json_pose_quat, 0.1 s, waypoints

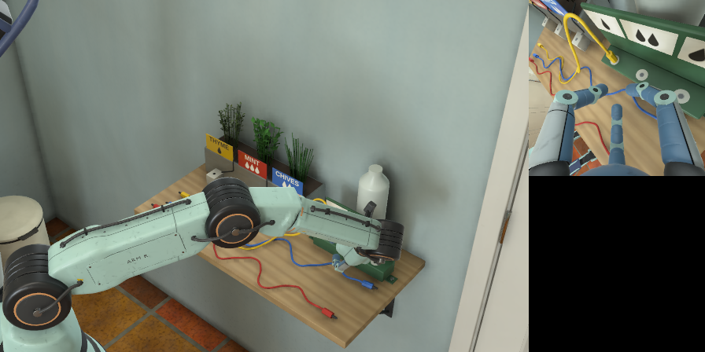R 660 -2 80, 9 70 -71, 33 -69 -64, 31, tips 0 -23 147, 20 12 147, -20 12 146. Base. Camera -115 -1028 1290, 38 69 -62, 87 -49 0
{"arm": {"position": [0.660, -0.002, 0.080], "rotation": [0.369, -0.913, -0.140, -0.104], "gripper": 0.031, "thumb": [0.000, -0.023, 0.147], "index": [0.020, 0.012, 0.147], "middle": [-0.020, 0.012, 0.146]}, "base": [0.000, 0.000, 0.000]}

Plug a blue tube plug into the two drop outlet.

{"arm": {"position": [0.666, -0.023, 0.076], "rotation": [0.258, -0.931, -0.254, -0.048], "gripper": 0.030, "thumb": [0.000, -0.024, 0.147], "index": [0.021, 0.012, 0.146], "middle": [-0.020, 0.011, 0.146]}, "base": [0.001, 0.000, 0.000]}
